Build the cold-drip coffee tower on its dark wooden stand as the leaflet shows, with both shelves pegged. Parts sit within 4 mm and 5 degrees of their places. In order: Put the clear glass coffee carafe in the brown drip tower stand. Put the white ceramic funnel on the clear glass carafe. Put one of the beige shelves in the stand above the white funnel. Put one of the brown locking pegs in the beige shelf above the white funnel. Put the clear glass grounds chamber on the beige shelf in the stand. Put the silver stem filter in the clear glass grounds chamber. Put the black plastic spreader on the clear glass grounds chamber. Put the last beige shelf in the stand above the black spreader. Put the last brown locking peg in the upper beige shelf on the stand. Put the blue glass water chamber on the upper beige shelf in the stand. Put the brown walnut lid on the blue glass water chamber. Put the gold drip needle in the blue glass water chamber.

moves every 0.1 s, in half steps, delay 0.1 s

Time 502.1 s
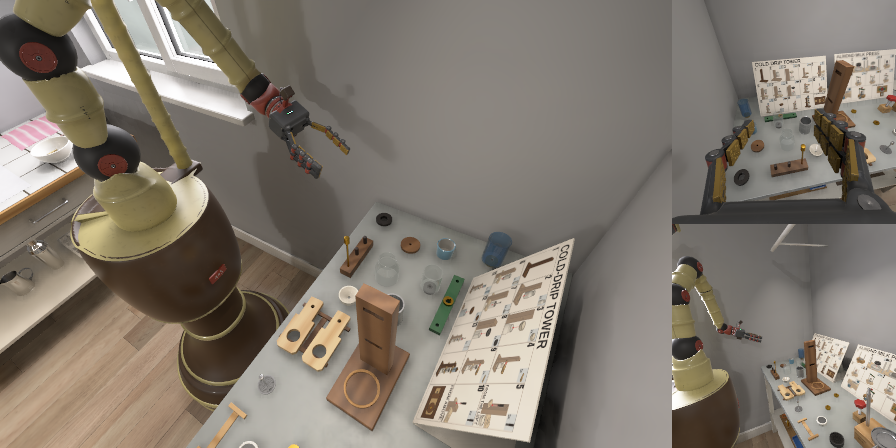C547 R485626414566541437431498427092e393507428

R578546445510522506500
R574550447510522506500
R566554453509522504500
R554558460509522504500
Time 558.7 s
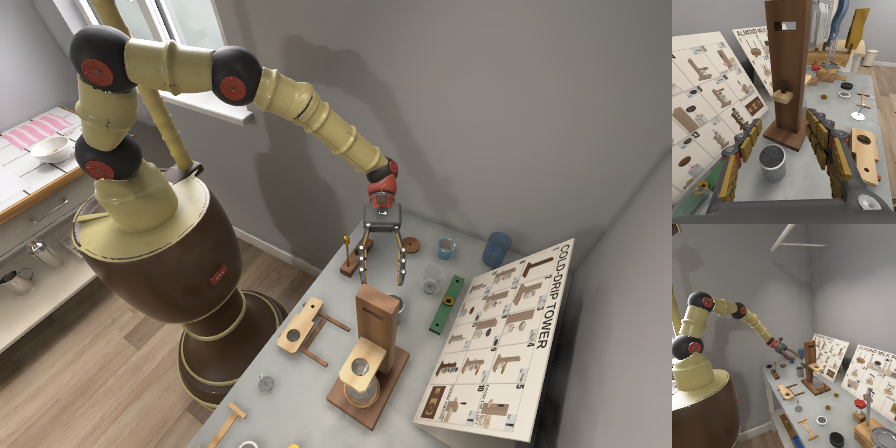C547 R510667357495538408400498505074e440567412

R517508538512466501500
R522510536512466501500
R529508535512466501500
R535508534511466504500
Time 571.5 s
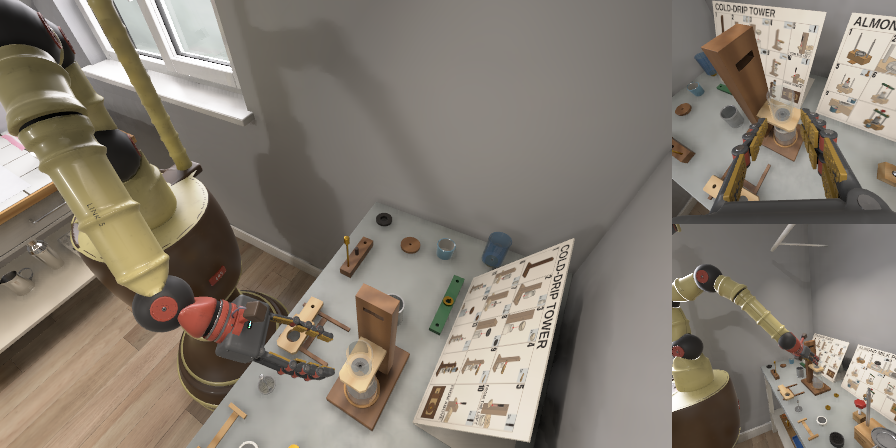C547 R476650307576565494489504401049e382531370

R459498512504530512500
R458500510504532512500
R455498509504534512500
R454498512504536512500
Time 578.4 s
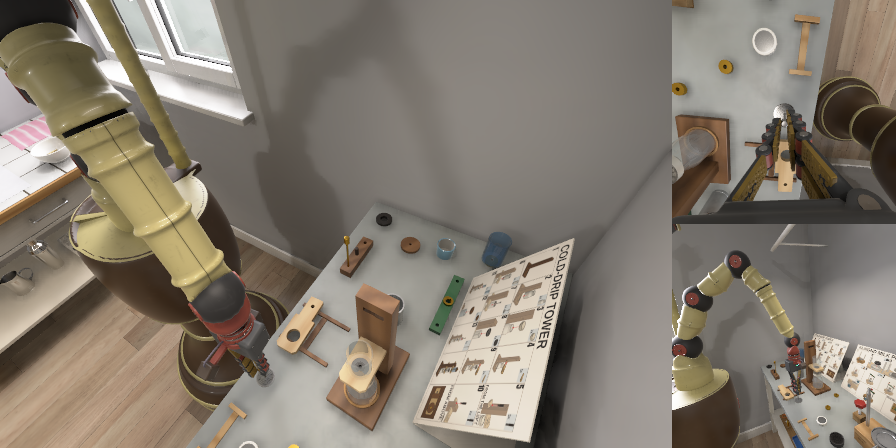C547 R442677312498600497409500542009e407518352

R536402509503504501500
R538402508502504499500
R541402506502506499500
R547402503502506499500
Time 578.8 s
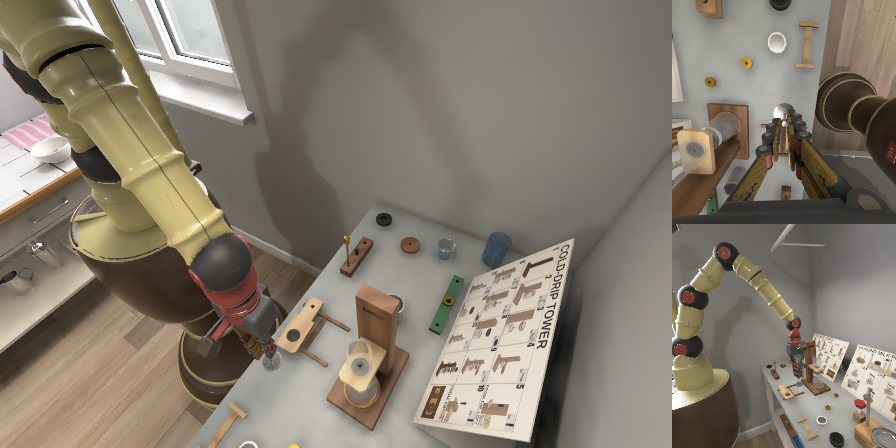C547 R450657313499600498411500546009e402509362

R552408501
R554420500500504500500
R558432495502506499500
R563442491502506499500
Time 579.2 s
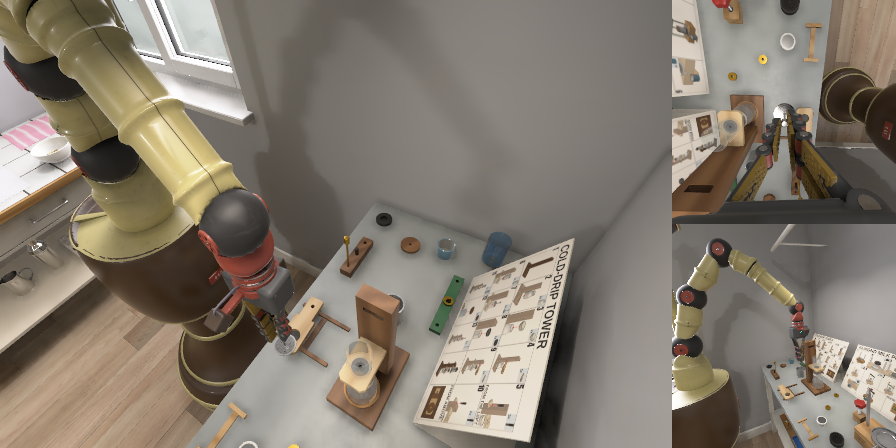C547 R461639313498600498413500549009e399504368

R565454487
R569462485500504500500
R576472482
R583476478499504498500
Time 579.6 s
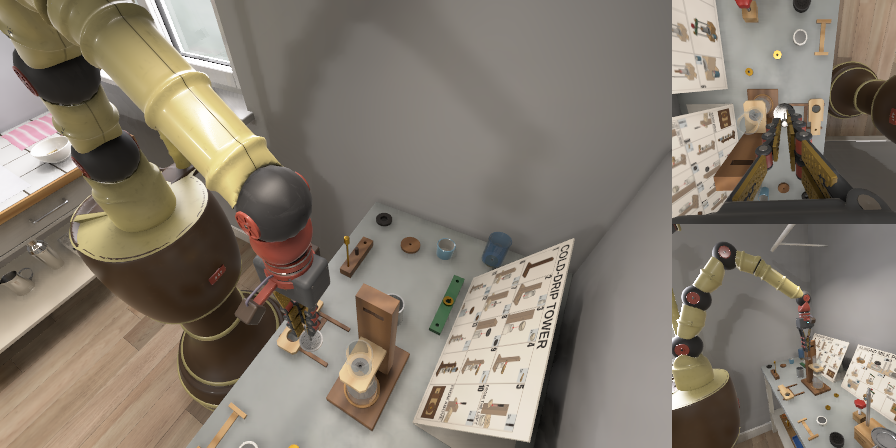C547 R476630310498600499414499552009e405506368

R583482478501504497500
R575490480501504497500
R549508486
R521522494
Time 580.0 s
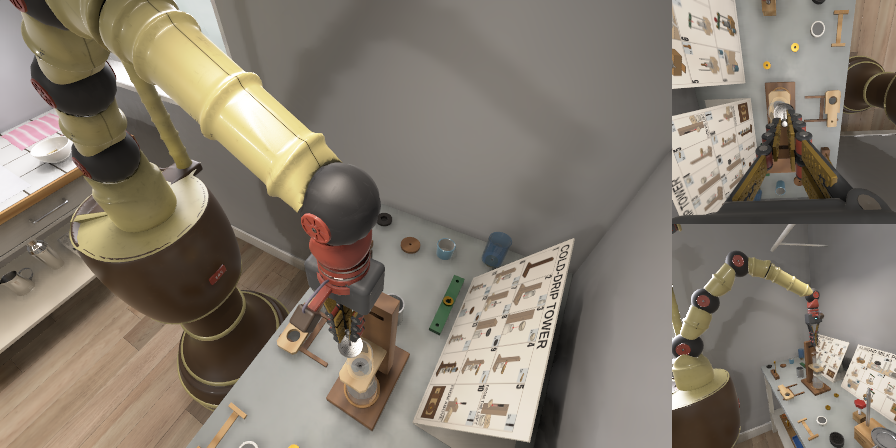C547 R493628306498600500416499554009e415514363

R504518498
R496504502
hold
hold
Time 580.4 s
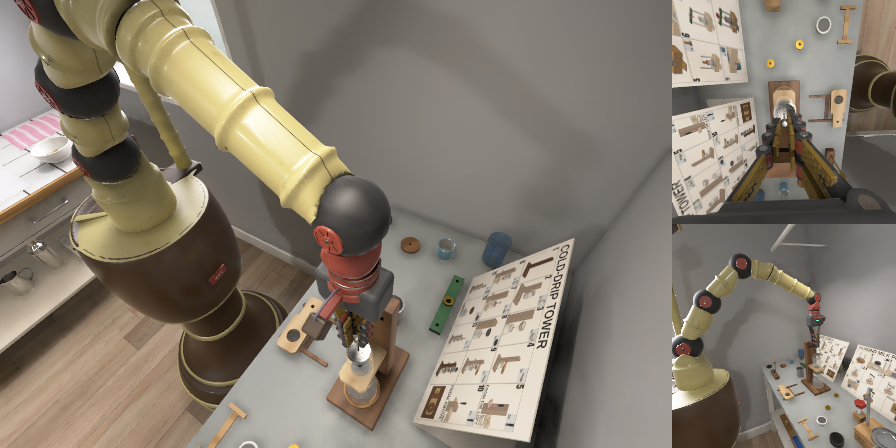C547 R495631305499600499416499554009e418516362

hold
hold
R497496499
hold
R496496500
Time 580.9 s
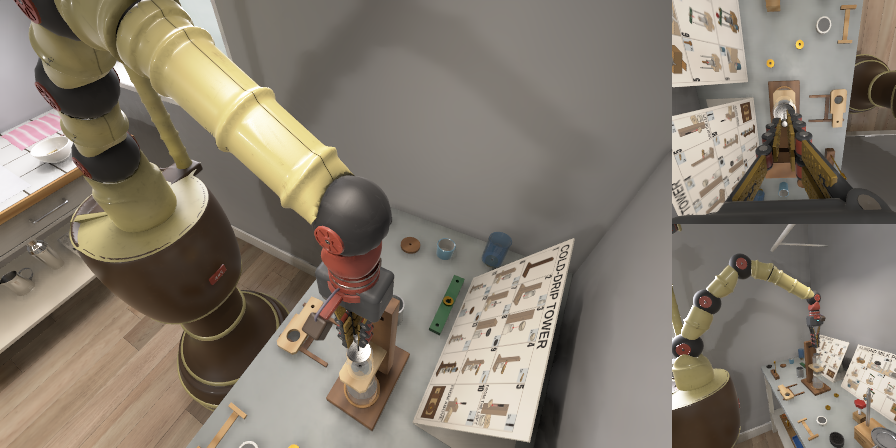C547 R495631305499600499416499554009e418516362

hold
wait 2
R498500501
R498504501
R498506501
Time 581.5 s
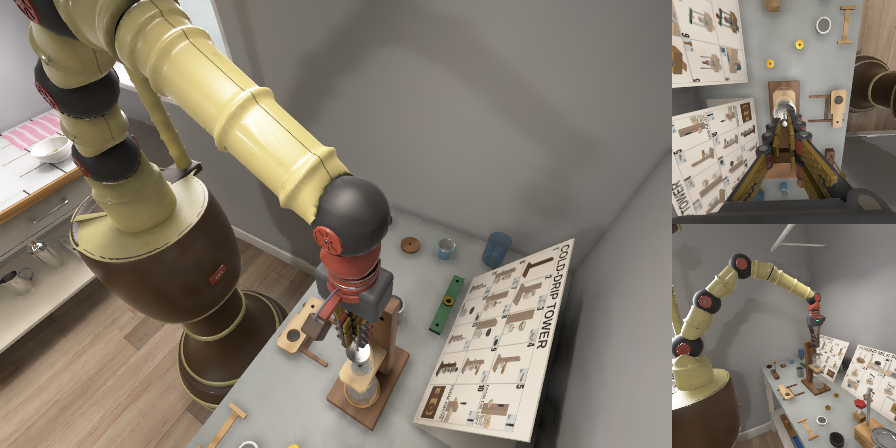C547 R495631305499600499416499554009e418516362

R498506501
R498506501502500499500
R496508502
R496508502
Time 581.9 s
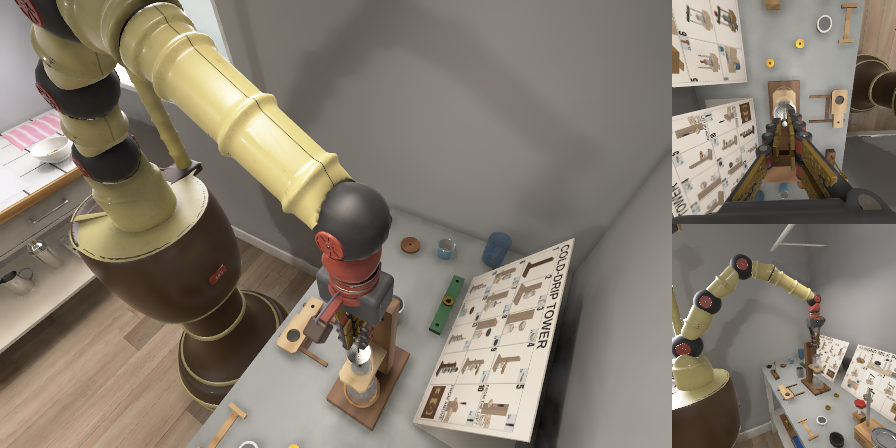C547 R495633305499600500416499554009e419517361

R498508501
R498506501
R498508501
R498508501
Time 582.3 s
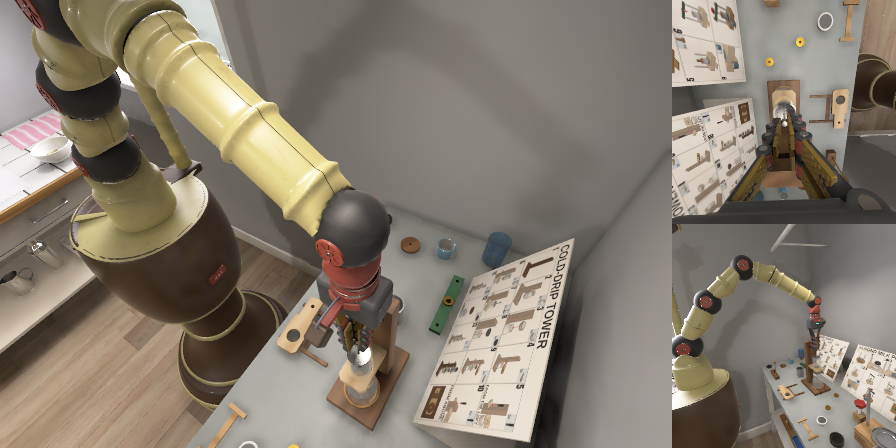C547 R495636305499600500416499554009e419518360

R498508501
R498506501
R498506501
R498506501
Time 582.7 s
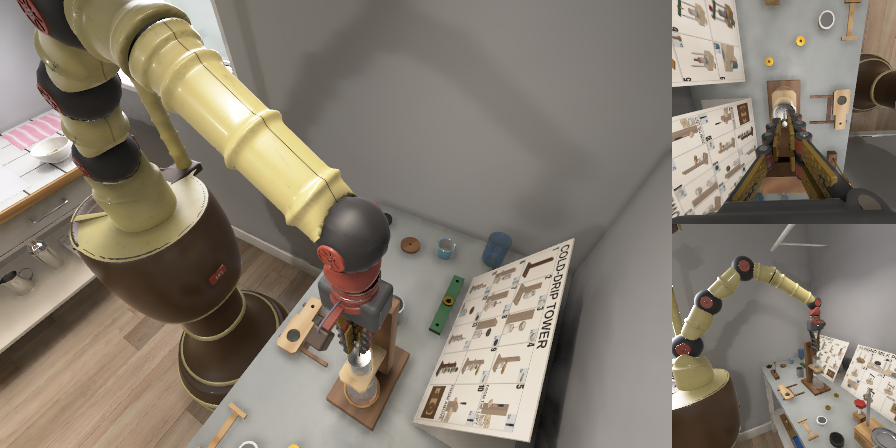C547 R495638305499600500416499554009e420519360

R498508501
R498508501
R496508502
R496508502
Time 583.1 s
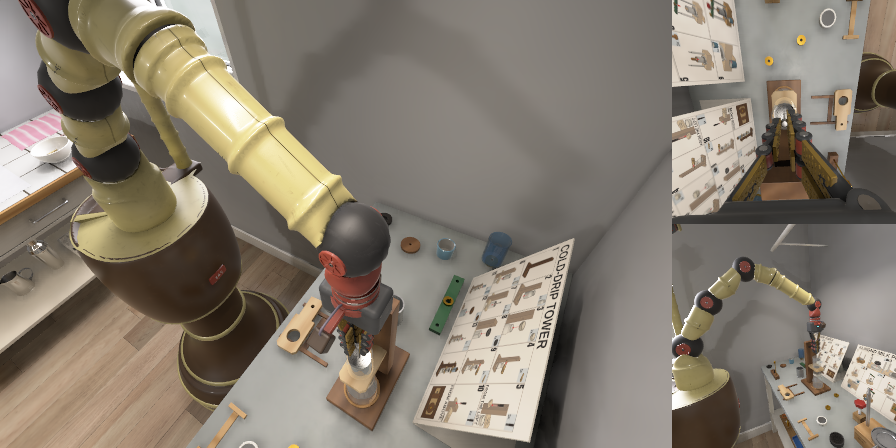C547 R495641306499600500416499554009e421520360

R496508502
R498508501
R497508499
R497508499
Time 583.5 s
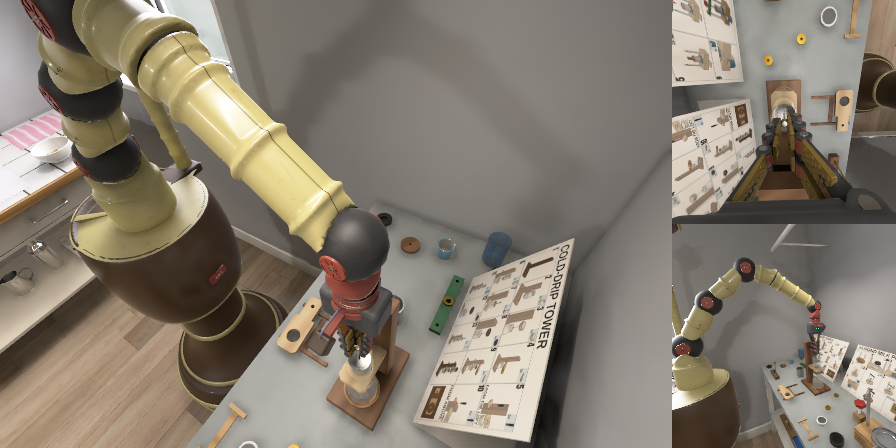C547 R495643306499600500416499554009e421521359

R498508501
R498508501
R498506501
R498506501
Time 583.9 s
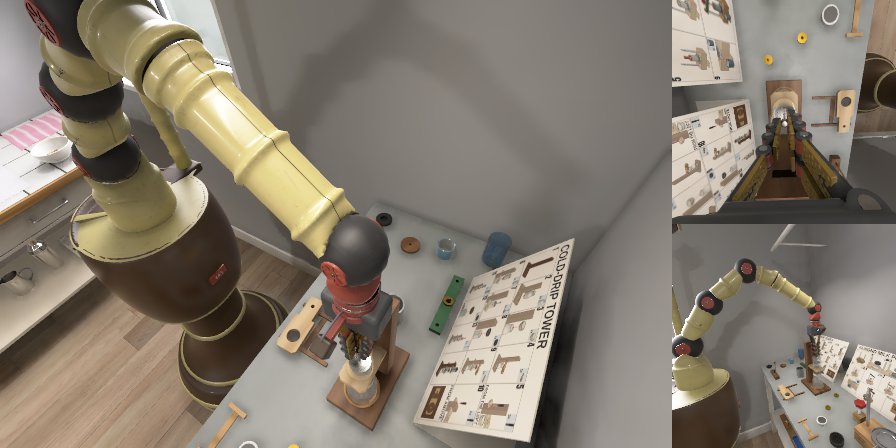C547 R495645306499600500416499554009e422522359

R496508502
R496506502
hold
hold
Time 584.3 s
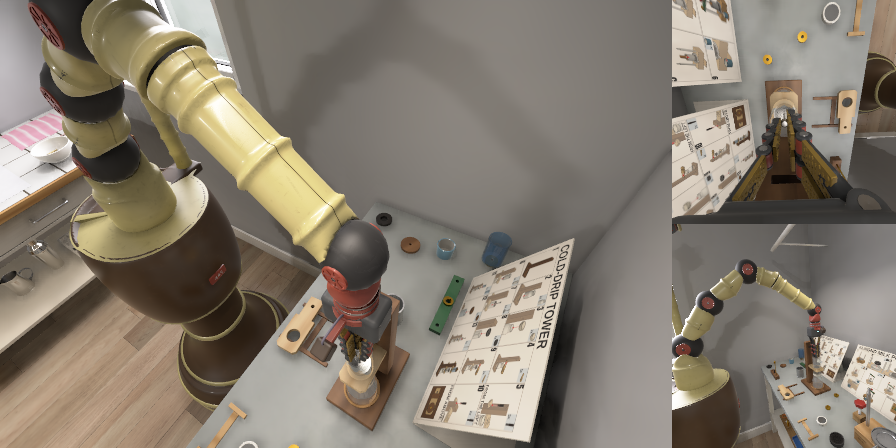C547 R495647306499600500416499554009e422522358

R498498501500500500515
R498498501500500500511
hold
hold
hold
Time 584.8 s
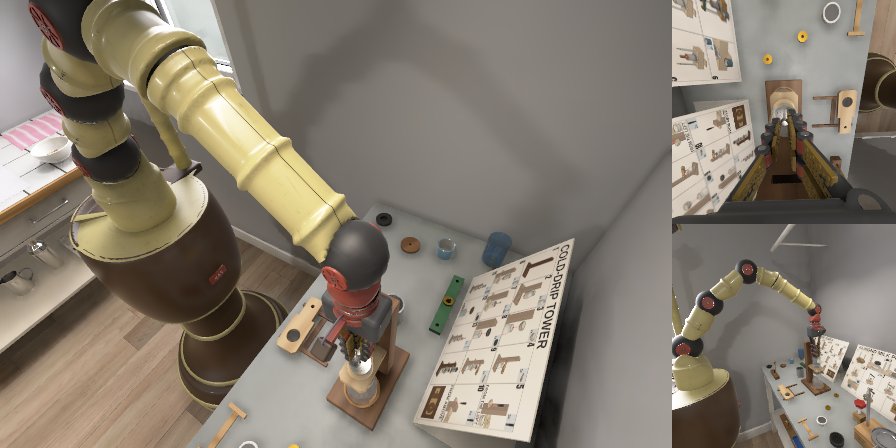C547 R495647306499600500416499554013e423522358

hold
R496482502500498500540
R496452502498496501540
R497420504494490501540
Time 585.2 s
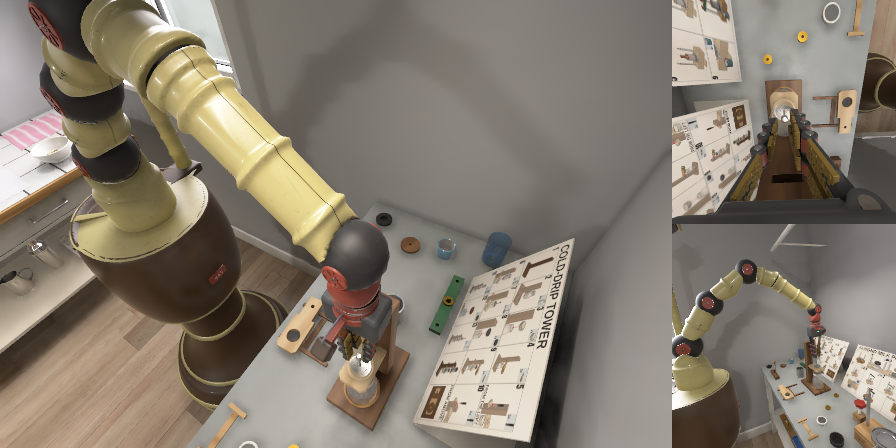C547 R495647306499600500416499554020e422522358

R496400506490480503540
R497396508489474505540
R498402510489474505540
R500420513491474505540
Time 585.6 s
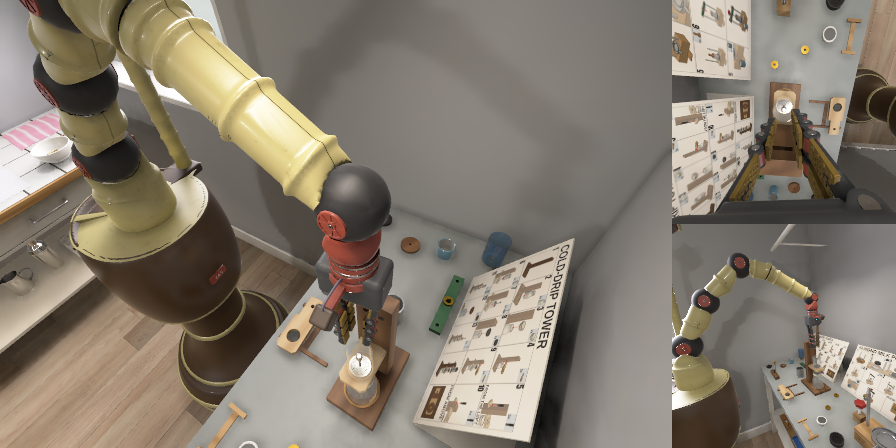C547 R495630307498600495410500544024e417514365

R501438524490476503540
R502458535489476501533
R502472548488474499500
R503490559487472497500
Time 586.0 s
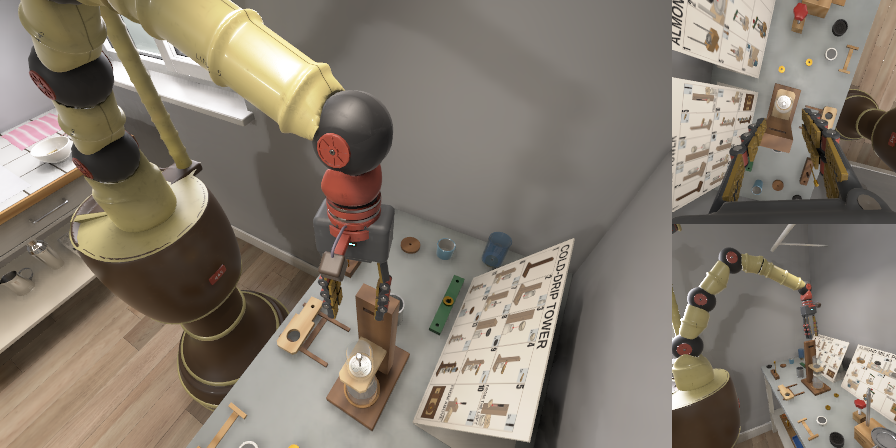C547 R496615312498599486403501525061e412508372

R505506572487472496500
R506524582487470496500
R507538590486470494500
R508548595487470493500
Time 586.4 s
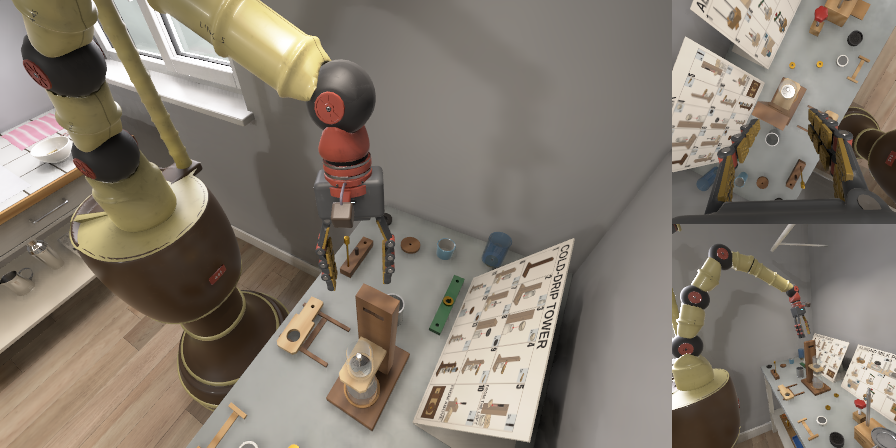C547 R497616326504597476400505503077e407503382

R507550593489472492500
R507550589489472492500
R507550589489474492500
R507548590489474492500
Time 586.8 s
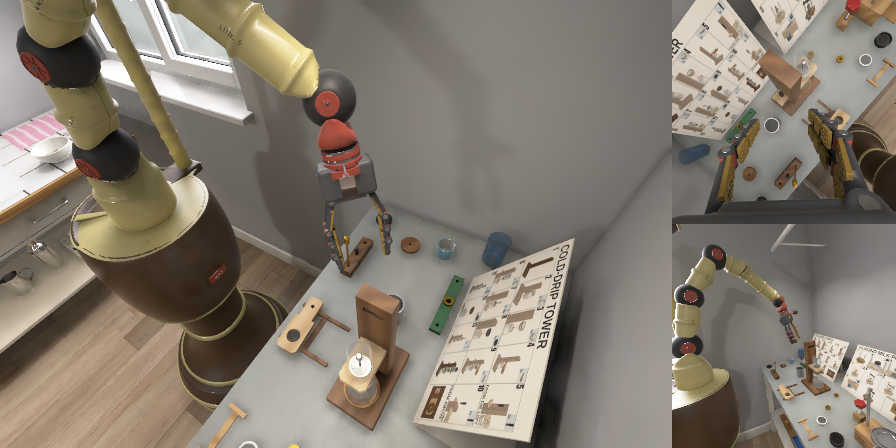C547 R499627346515594468402509481077e405502391

R506550591490472494500
R505550589489472492500
R507550589489474492500
R507548590489474492500
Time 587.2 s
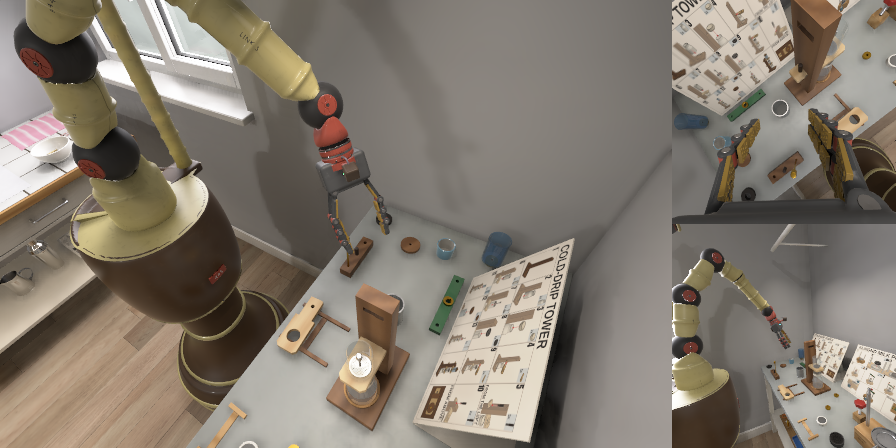C547 R501638366526590464409511461077e407504399

R507548590489472492500
R507550590489472492500
R507550590489472492500
R507548590489472492500
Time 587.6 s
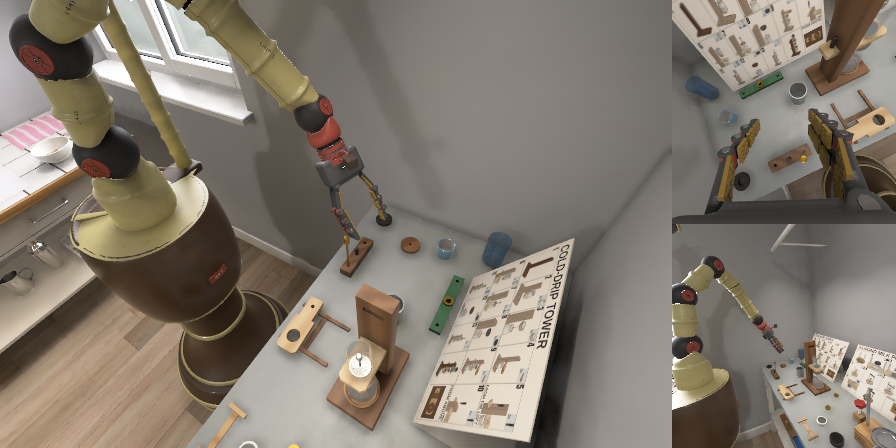C547 R504650385538585463419511443077e410510407

R507548589489472492500
R507548590489472492500
R506550591489472492500
R507548590489472492500
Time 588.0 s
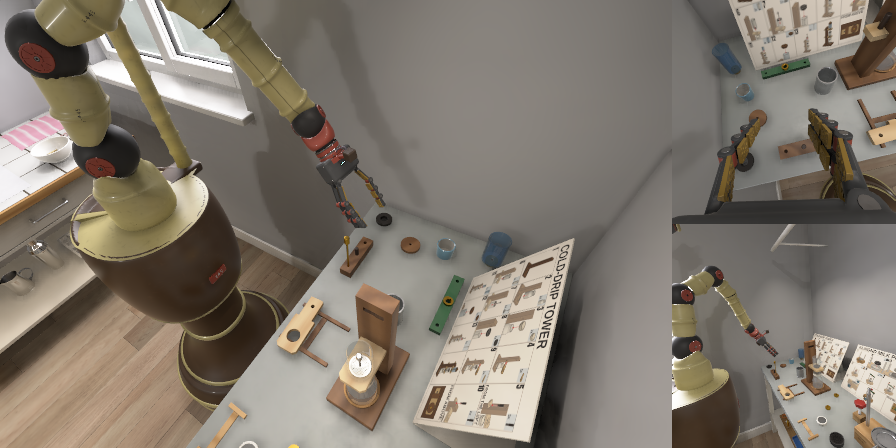C547 R506661405549579465433509426077e413519417

R507548590489472492500
R507548590489474492500
R507548590489472492500
R509548585489472492500
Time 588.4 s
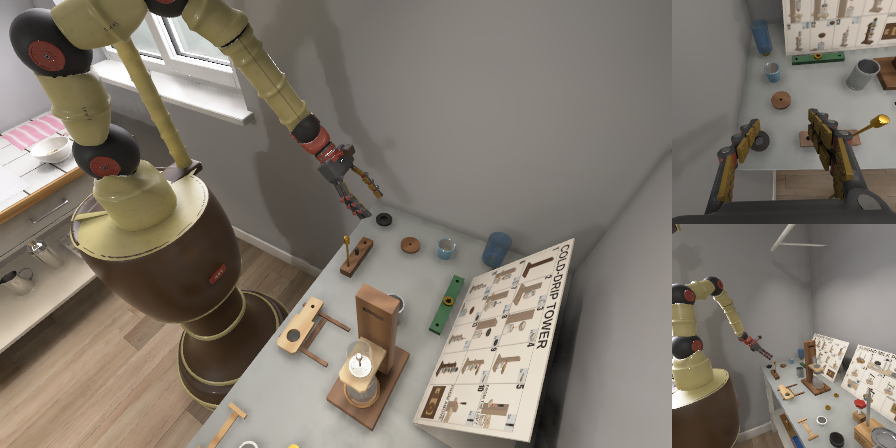C547 R507672425560574468449505414077e417530427

R509550576489476492500
R514550554493482495500
R519548524496490497500
R519536502
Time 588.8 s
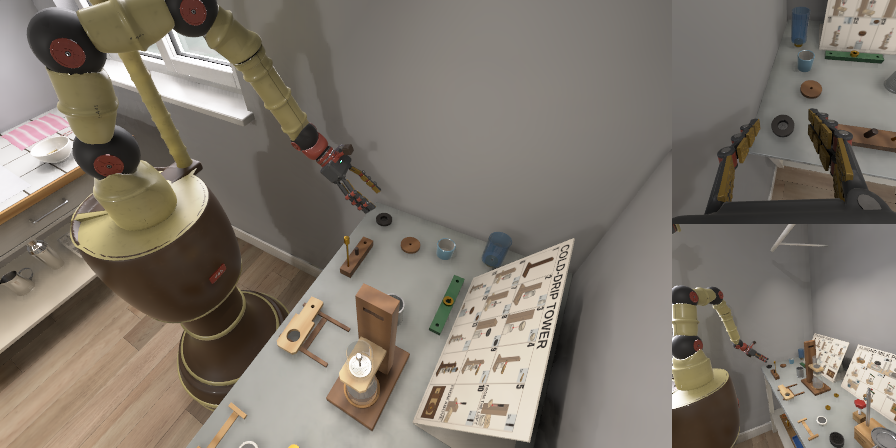C547 R510684441568569474465499407077e421543437

hold
R503498496
hold
hold
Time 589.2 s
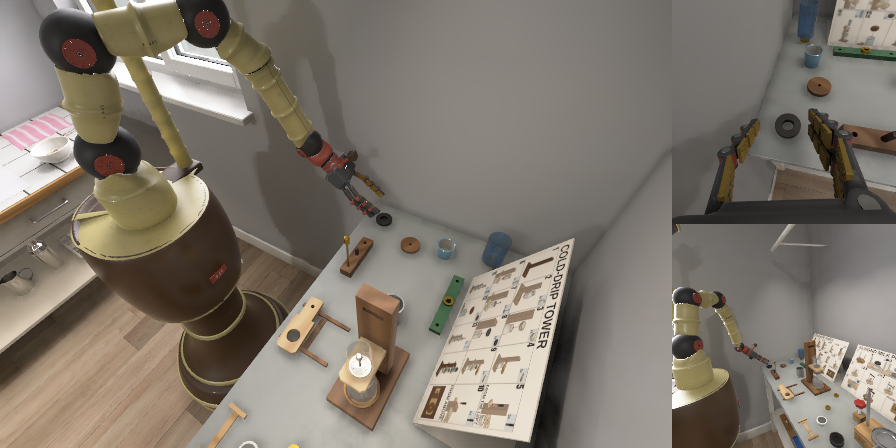C547 R513689441568568475466499406077e423547438

hold
R498496496
hold
hold
